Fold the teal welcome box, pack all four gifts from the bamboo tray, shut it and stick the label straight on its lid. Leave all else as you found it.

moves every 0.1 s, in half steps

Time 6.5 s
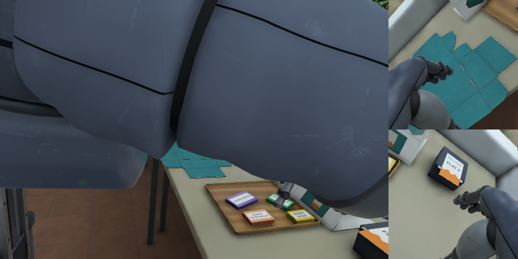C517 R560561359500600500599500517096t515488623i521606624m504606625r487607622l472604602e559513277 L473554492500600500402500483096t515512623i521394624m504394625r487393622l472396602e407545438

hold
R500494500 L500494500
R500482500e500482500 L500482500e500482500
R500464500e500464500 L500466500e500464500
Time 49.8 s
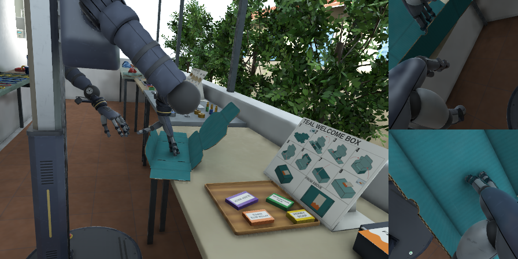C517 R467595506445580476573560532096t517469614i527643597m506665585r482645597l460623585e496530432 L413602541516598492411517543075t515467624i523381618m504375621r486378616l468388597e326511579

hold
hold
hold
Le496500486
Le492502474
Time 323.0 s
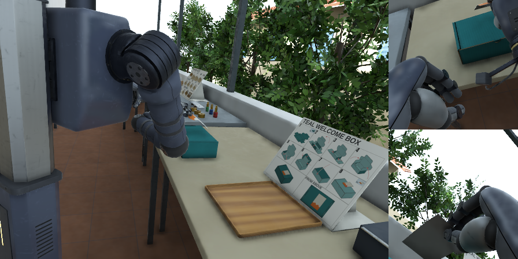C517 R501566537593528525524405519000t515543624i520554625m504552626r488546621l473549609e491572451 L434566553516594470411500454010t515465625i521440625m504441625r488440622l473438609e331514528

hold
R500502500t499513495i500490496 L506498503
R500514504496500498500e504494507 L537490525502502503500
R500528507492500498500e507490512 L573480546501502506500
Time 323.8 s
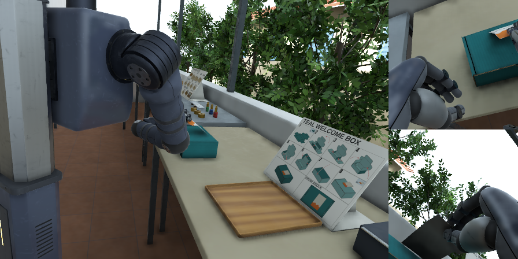C517 R501573539593528523522405524000t515543624i520554625m504552626r488546621l473549609e492570454 L457561566509595470410495456010t515465625i521441625m504441625r488440622l473438609e356515541

R495516499497502511500e498498504 L607506517505504509500
R492518498496500516500e498500504 L610516506505502509500
R492516498497500518500e498498504 L608520500505502509500
R492516498496500516500e498498504 L606520496503502510500
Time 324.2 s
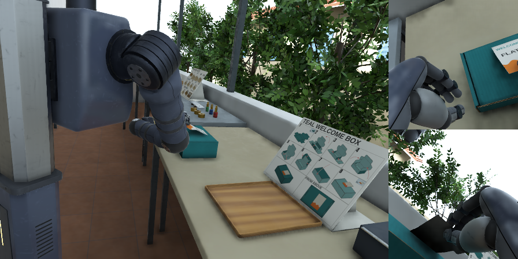C517 R499577538589539521534409526000t515543624i520554625m504552626r488546621l473549609e491569454 L483564568501596472410489458010t515465625i521441625m504441625r488440622l473438609e382516545

R492518498496500514500e498498504 L600522488504502507500
R495520499496502514500e498498504 L590524480503502505500
R496520498497502511500e498496504 L579526473
R495516499497500511500e499496503 L569526467
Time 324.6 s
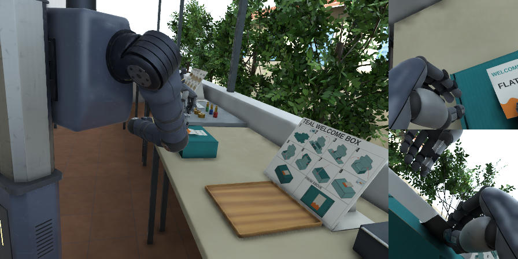C517 R498582538586548520542413528000t515543624i520554625m504552626r488546621l473549609e491569455 L501569563497596473410486459010t515465625i521440625m504441625r488440622l473438609e403517542

R497510499 L561524462
R497504499499500503500 L554522462
L534514475
L511506491
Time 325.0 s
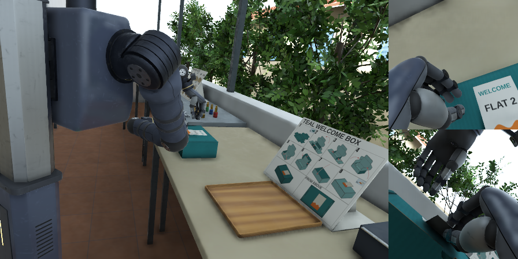C517 R497583538585550519544415529000t515543624i520554625m504552626r488547622l473549609e491568455 L511573557497596474410486459010t515465625i521440625m504441625r488440622l473438609e413519539

hold
hold
hold
hold
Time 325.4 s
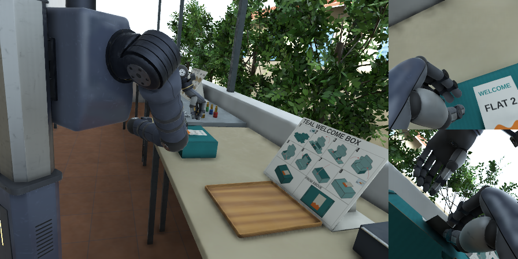C517 R497583538585550519544415529000t515543624i520554625m504552626r488547622l473549609e491568455 L511573557497596474410486459010t515465625i521440625m504441625r488440622l473438609e413519539

R502498499 L502498499
hold
hold
hold
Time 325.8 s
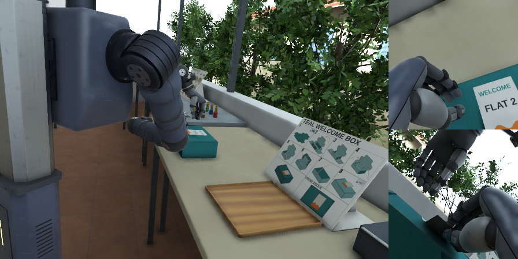C517 R497583538585550519544415529000t515543624i520554625m504552626r488547622l473549609e491568455 L511573557497596474410486459010t515465625i521440625m504441625r488440622l473438609e413519539

L510510466
L519520433
L523524420
L521524425e509502495
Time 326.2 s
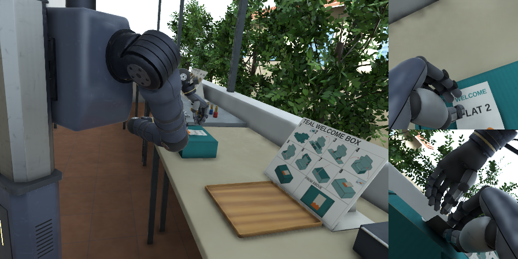C517 R497583538585550519544415529000t515543624i520554625m504552626r488547622l473549609e491568455 L514577544497596474410486459010t515465625i521440625m504441625r488440622l473438609e414520538

L516528444
L509530467
L503532482
L503528489
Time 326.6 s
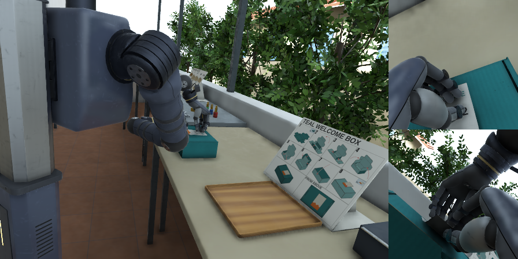C517 R497583538585550519544415529000t515543624i520554625m504552626r488547622l473549609e491569455 L516583538497596474410486459010t515465625i521440625m504441625r488440622l473438609e416522537

L501516495
hold
hold
Rt499506497i500495498m500497498
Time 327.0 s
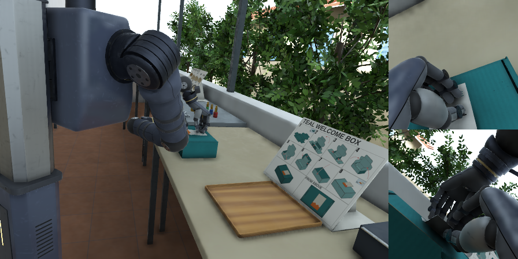C517 R497583538585550519544415529000t515543624i520554625m504552626r488547622l473549609e491568455 L517584537498597474410487459010t515465625i521440625m504442625r488441621l473438609e416523536

Rt501500500i500499500m500499500
Rt500499500i500502500m500502500r500502500l500502500 Lm500498501r499498501
Rt500498500i500503500m500503500r500504500l500503500
Rt500497500i500504500m500504500r500505500l500504500
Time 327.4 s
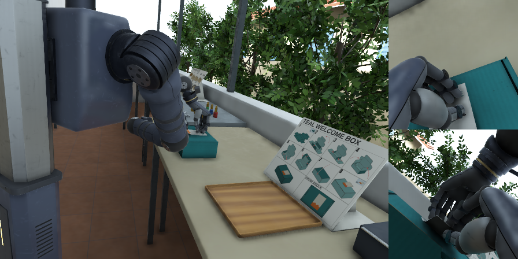C517 R497583538585550519544415529000t516541624i521556625m504554626r488549621l473552609e491569455 L517584537497597474410487459010t515465625i521440625m504441625r487441621l473438609e416523536

Rt499491500i500508500m500509500r500507499l499510500 Lr500497501
Rt499490500i500505500r500512500l500511500 Lm500498501
Rt499490500r500509500
Rm500501500r500506501l500505500 Lm500497501
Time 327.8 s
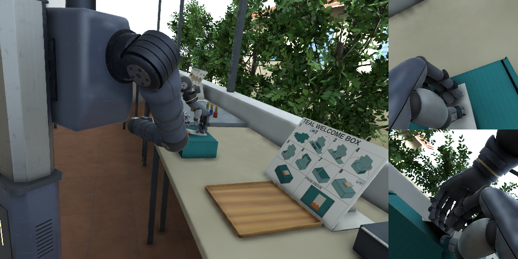C517 R498583538585550519544415529015t516532624i521562625m504562626r488560621l472562609e491568455 L517584537497597474410487459010t515465625i521440625m504442625r488441621l473438609e416523536

R499500498t498495500l500502500
hold
Lr500497501
Rt498497501
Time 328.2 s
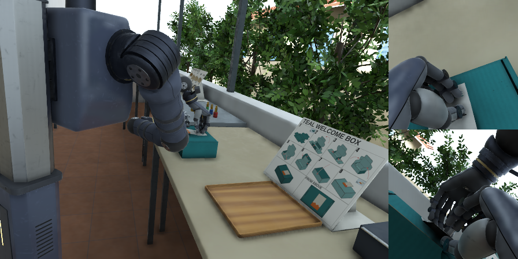C517 R498583538585550519544415528016t515531624i521562625m504562626r488562622l472564609e491568455 L516584537497597474410487459010t515465625i521440625m504441625r488441621l473438609e416523536

L500506500
Lm499498502
hold
R495500499
R483498494499500503500t499497501 Lr499497502
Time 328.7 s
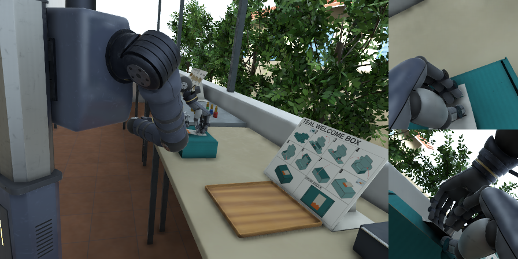C517 R497583538585550519544415528016t515531624i521562625m504562626r488562622l472564609e491569455 L517584537497597474410487459010t515465625i521440625m504442625r488440621l473438609e416523536

R472494491499500505500
R467492491t499498501
R463484480501496506500t500499500 Lm500495502r499494502
R463472459503490510500t501502500 Lm500495502
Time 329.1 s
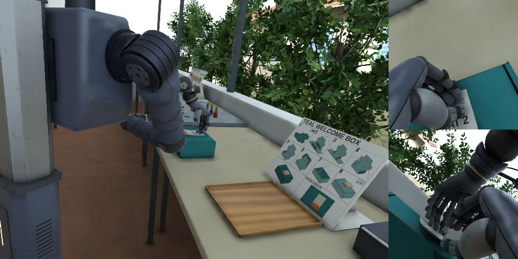C517 R489580534582554521547417529018t514529625i521562625m504562626r488562622l472564609e489570454 L516584537497597474410487459009t515465625i521440625m504442625r487441621l473438609e416523536

R471466438504486514500t501503499 Lm500495502r500494502
R483466419505484516500e535536436 Lm500495502
R491468406505484516500e521550409 Lm500494502
R502472395505488516500e506556390
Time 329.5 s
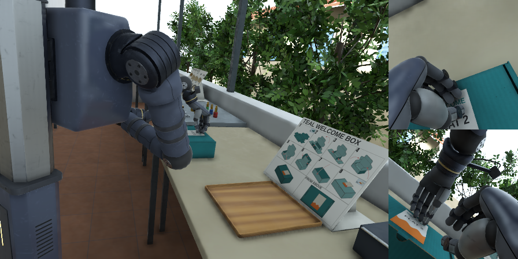C517 R485573516572562532553422533015t515532624i521562625m504562626r488562622l472564609e495577441 L516584537497597474410486459010t515465625i521440625m504442625r488441621l473438609e416523536

R507476392504490514500e494552378 Lm500494502r499494502
R510478390504490514500e484544368
R508482414503492510500e484528393 Lr499494502
R506492459e491512445
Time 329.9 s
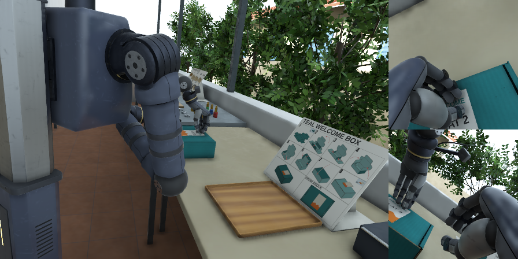C517 R486569496563567539557426535015t515532624i521562625m504562626r488562622l472564609e493586416 L516584537497597474410487459010t515465625i521440625m504440625r487440622l473438609e416523536

R503500494e496504486
hold
hold
hold
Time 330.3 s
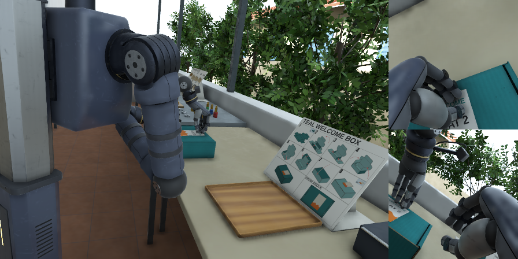C517 R486569496564567538557426535015t515532624i521562625m504562626r488562622l472564609e492587414 L516584537497597474410487459010t515465625i521440625m504440625r487440622l473438609e416523536

hold
R502502503
hold
hold
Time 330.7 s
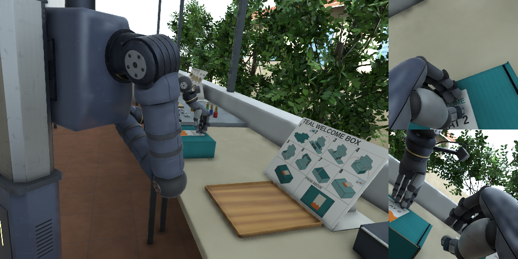C517 R486569496564567538557426535015t515532624i521562625m504562626r488562622l472564609e492586414 L516584537497597474410487459010t515465625i521440625m504440625r487440622l473438609e416523536

R503500501 Lm500496502
Lr500494502
L502508499499500503500
L508506486500498507500
L513506474497498511500m499497502
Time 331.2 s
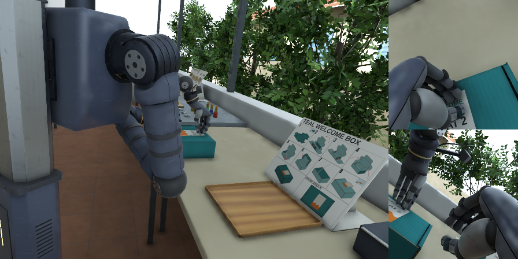C517 R486569496564567538557426535015t515532624i521562625m504562626r488562622l472564609e492586414 L517584536496597474410485458011t515465625i521440625m504440626r488439622l473438609e418522536

L499508470
L479508475498500504500r500497501
L462510483m500498501
L455510487m500499500r500500501
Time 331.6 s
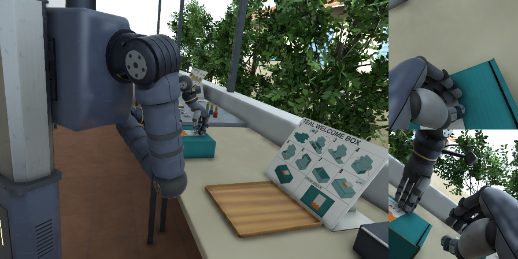C517 R486569496564567538557426535015t515532624i521562625m504562626r488562622l472564609e492586414 L514583531493596474411482458011t515465625i521440625m504439626r488436623l473438609e416522537

L454510488r499501500e462496518
L456510488m501500500r499501500
L458510487r499501500
L458510487m500501500r500501500
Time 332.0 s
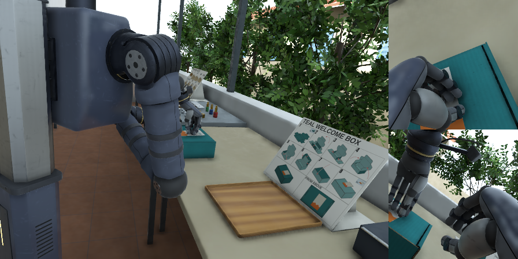C517 R486569496564567538557426535015t515532624i521562625m504562626r488562622l472564609e492586414 L505584528493596474411482458011t515466625i521440625m504439626r487439622l473438609e408521540

L456510488r500501500
L457508490r500501500
L461508500
L467506510
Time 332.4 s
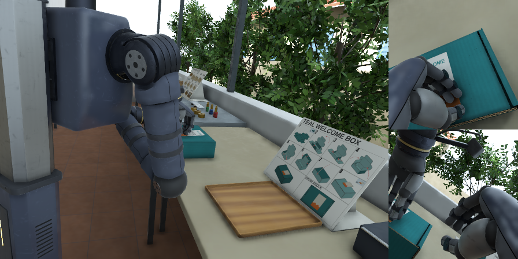C517 R486569496564567538557426535015t515532624i521562625m504562626r488562622l472564609e492586414 L497584527493596474411482458010t515466625i521440625m504441625r487441622l473438609e400521542

L476506526
L483506535m500499500r500499501
L496504537
L508504534r500498501
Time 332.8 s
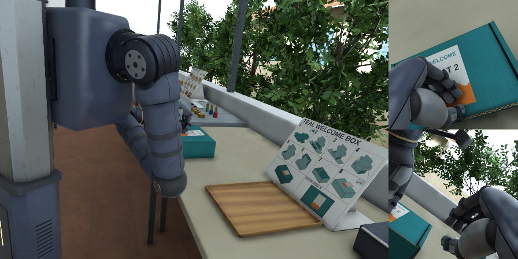C517 R486569496564567538557426535015t515532624i521562625m504562626r488562622l472564609e492586414 L495585532493596473411482458010t515466625i521440625m504441625r488442621l473438609e397521543

L522504526r500497501
L533502518m500498501r500496501e535496493
L539502512
L540502514m500497502r500495501
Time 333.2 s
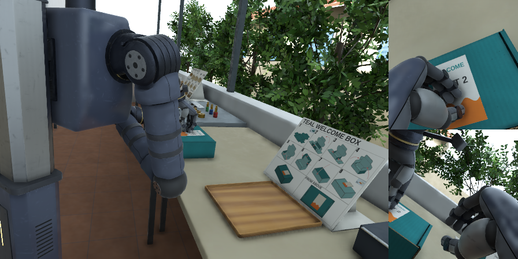C517 R486569496564567538557426535015t515532624i521562625m504562626r488562622l472564609e492587414 L501584536492596473411481458010t515466625i521440625m504442624r488442621l473438609e403520542

L539502515r500495502
L538502513
L539504512
L540504514r499496501
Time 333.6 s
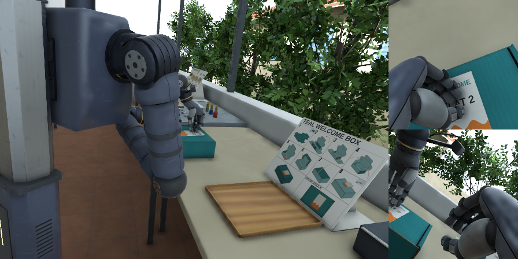C517 R486569496564567538557426535015t515532624i521562625m504562626r488562622l472564609e492587414 L509584539492596473411481458010t515466625i521440625m504442625r488441621l473438609e412521539

L540504514m499496502
L538504513
L523504508r499495502
hold
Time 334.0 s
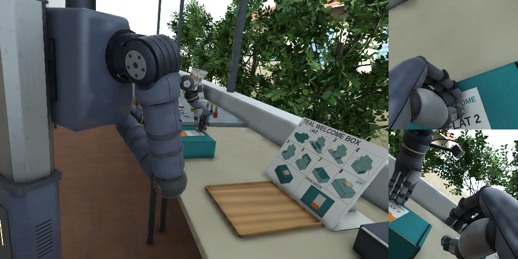C517 R486569496564567538557426535015t515532624i521562625m504562626r488562622l472564609e492587414 L516584541492596473411481458010t515466625i521440625m504442625r487441621l473438609e419522535

L501504502500500500500m500495502
hold
L501502502t500504500i500497500m500491502r500492501l500496500
L498478504t500512500i500488500m500486501r500483501l500489500
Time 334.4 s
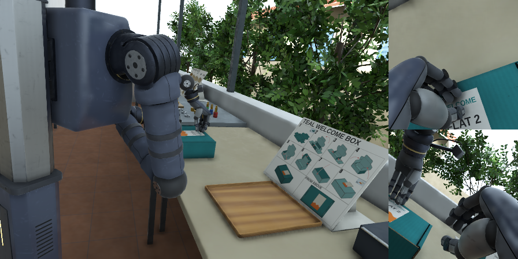C517 R486569496564567538557426535015t515532624i521562625m504562626r488562622l472564609e492587414 L516583541492596473411481458015t514468625i521439625m504437626r487436622l473436610e419522535

L486454508t500520500i500481500m501473500r500476500l498481500
L456444523501498495500i500484500m501482499r501486499l500485500e442468531
L423450538503498489500m500493499r500495499l500490499e404474542
L401460548504498486500m500502500e380484540
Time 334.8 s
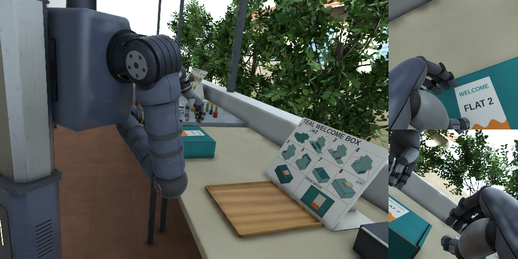C517 R487569496564567538557426535015t515532624i521562625m504562626r488562622l472564609e492587414 L508574546496597475411485457052t514485625i521421626m504417626r488418622l472419609e408517541

L398464552503498485500i500499500m500503500r500501500e378494529
L398468552503498485500e379492519
L398470552504498486500
L398468552504500486500
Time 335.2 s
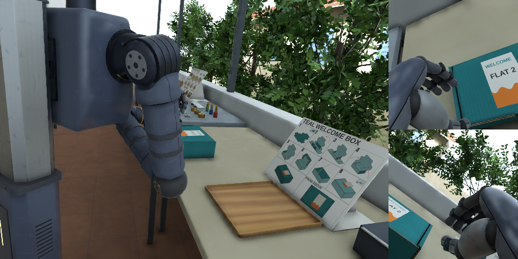C517 R486570496564567538557426535015t515532624i521562625m504562626r488562622l472564609e492587414 L484566559509597478411498455052t514487625i521420626m504419626r488419622l472417609e381515545

L397470550503500485500
L397470550503498485500
L405472548502498487500
L441482530
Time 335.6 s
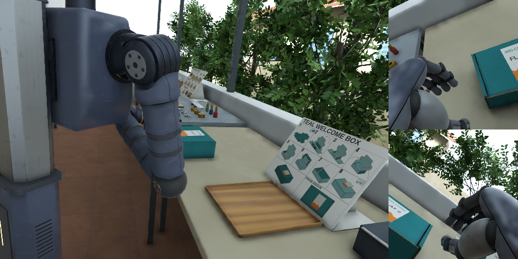C517 R486569496564567538557426535015t515532624i521562625m504562626r488562622l472564609e492587414 L463559569519596481412508454052t514487625i521420626m504419626r488419622l472417609e359515542

L481494511501500497500
hold
hold
hold
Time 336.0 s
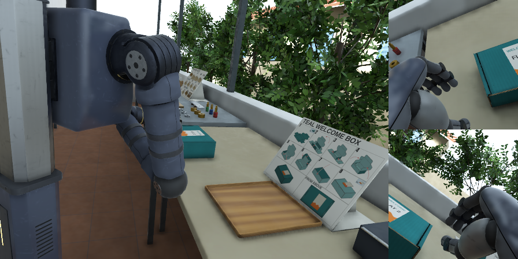C517 R486570496564567538557426535015t515532624i521562625m504562626r488562622l472564609e492587414 L463559569520596481412509454052t514487625i521420626m504419626r488419622l472417609e356515541

L497500499
R501492495t500491500i500509500m500509499r500510500l500509500e494502494 Lt501508500i500492500m500492500r500492500l500493500
R505476485t500482500i500517500m500514499r500516500l500515500e483506482 Lt501517500i500483500m500484500r500484500l500486497
R507464480t500476500i500523500m500519500r500522500l500523500e480506482 Lt501522499i500477499m500477500r500478500l500483493
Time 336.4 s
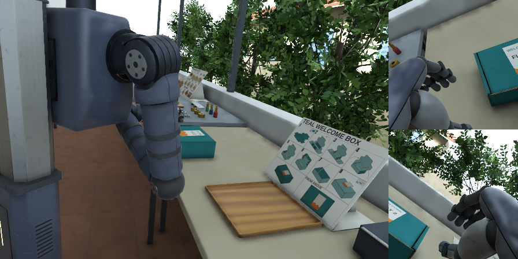C517 R487567495564567538557426535032t515523624i521571625m504570625r488571622l472573609e491587413 L463559570520596481412509454069t515495625i521411626m504411626r488410622l472408608e356515541

R506460478t500474500i500525500m500522501r500525500l500520498e498500497 Lt500518498i500483498m500483499r500486500l500488494
R508460477t501478500i500522500m500526500r500527500l501518495e512496509 Lr500492499l500493496
R508462477t501483499i500515500m500523500r500517499l501512495e512498509 Lr500496500l500497499
R506472483t500489498r500510499l500510495 Lm500499500r500497500
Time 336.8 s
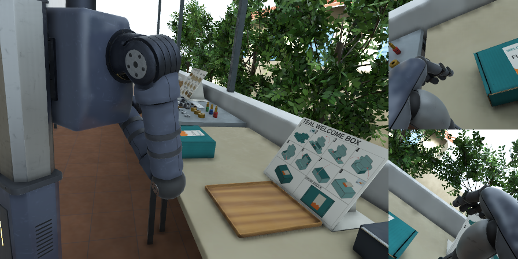C517 R488558490564567538557426535096t516492624i521602625m504604626r487604622l473600605e491587413 L463559570520596481412509454096t515513623i521397625m504394625r488393622l472395602e356515541

R502486492i500505499l499506497
hold
R500500500
hold
